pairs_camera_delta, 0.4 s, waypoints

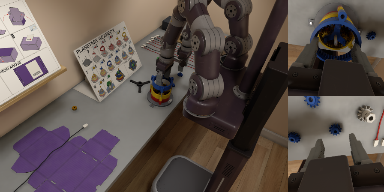R 235 -178 1528, -7 74 67, 49 -56 67, 56. L 100 -87 1322, -7 74 67, 55 -54 64, 74. Base. Camera 948, 7 -74 -67

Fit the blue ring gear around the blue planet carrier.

R: position x=-3 y=+25 z=+21 grip=-26 | L: position x=-1 y=+10 z=+10 rotation rx=+0.0 ry=+0.0 rz=+0.0 grip=+4 | base forward=+0 left=-1 turn_left=+0.0
